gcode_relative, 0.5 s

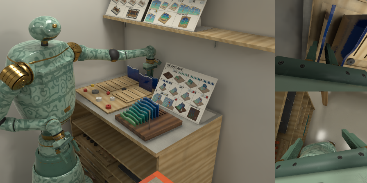R 249 -142 774, 49 -1 -87, -1 -100 0, 110. L 441 680 983, 1 0 -100, -50 -87 0, 22. Base. Camera 1010 -1096 1707, -32 85 -41, 93 36 1

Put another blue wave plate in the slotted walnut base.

T2 G91 G1 X-0.6 Y-0.2 Z-1.2 A0.0 B0.0 C0.0 S0.4
